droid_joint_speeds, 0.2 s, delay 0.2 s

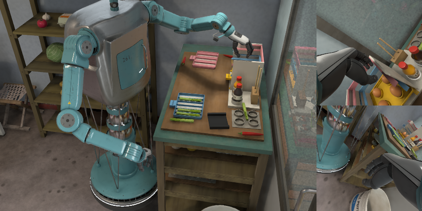R joints 18 39 -37 80 81 -65 -89, 351 -237 708, 0 0 -100, -10 100 0, 19, tips 15 30 124, 24 64 125, 6 64 126. L joints 17 57 0 112 34 -73 24, 508 463 1019, 17 19 -97, -97 -13 -20, 32, tips 15 -23 124, 24 -70 125, 6 -70 125. Torso joints 347. Base. Camera 1020 -1059 1836, -46 66 -59, 83 56 -3

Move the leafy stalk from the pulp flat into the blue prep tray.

[0.00, 0.00, 0.00, 0.00, 0.00, 0.00, 0.00, 0.80, 0.000, 0.000, 0.000, 0.000, 0.000, 0.000, 0.000, 0.000, 0.000, 0.44, -0.76, -0.67, -0.21, -1.10, -0.31, 0.62, 0.72, 0.000, 0.004, 0.005, 0.000, 0.008, -0.003, 0.000, -0.001, 0.004, 0.000, 0.000, 0.000, 0.00]
